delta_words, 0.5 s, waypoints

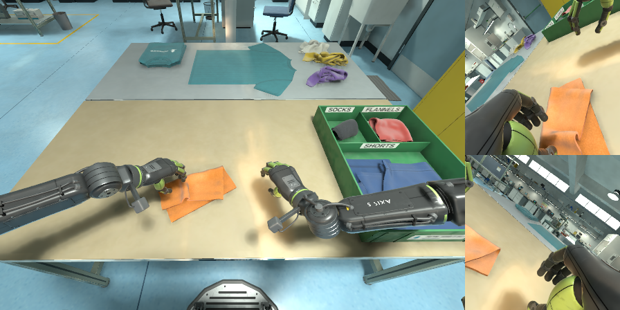R 115 536 336, -19 87 45, -31 -49 81, 39, tips 15 20 124, 21 74 125, 4 74 125, -12 74 122, -28 76 109. L -183 541 331, 13 98 14, -66 20 -73, 38, tips 15 -20 124, 21 -73 125, 4 -74 125, -13 -74 122, -27 -76 109. Base. Head 0 50. Camera 1439, 0 77 64, 100 0 0

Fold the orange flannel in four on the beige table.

R left 18 down 9 near 12 tipaway 2 ccw 1 close 4t500503500i500498500m500498500r500499500l501499500 L right 11 down 17 away 1 tipnear 5 cw 16 tipleft 5 close 1t500498499i500500500m500501500r500501500l500500500 B500500500 E500500
